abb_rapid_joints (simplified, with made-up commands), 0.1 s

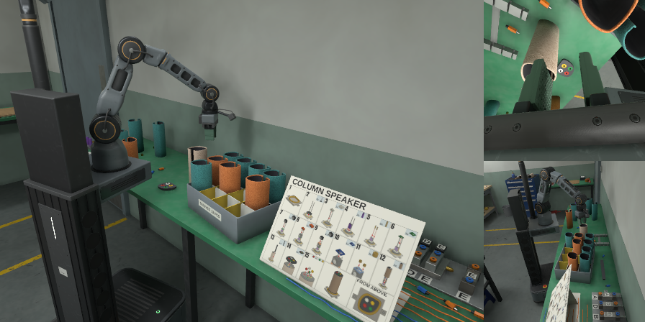R joints 45 17 109 0 54 24, 355 -298 288, 0 -1 -100, -93 -36 0, 34. Torso joints 572. Base. Camera -811 -1060 707, 83 43 -36, 47 -88 2
MoveAbsJ [45.2,16.7,109.4,-0.4,53.6,23.8], v10, fine, tool0;
g_MoveTo 33.8;
Set_torso [571.9];
Set_base [0.0,0.0,0.0];

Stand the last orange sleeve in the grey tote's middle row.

MoveAbsJ [37.6,10.8,117.5,0.1,51.9,16.9], v400, fine, tool0;
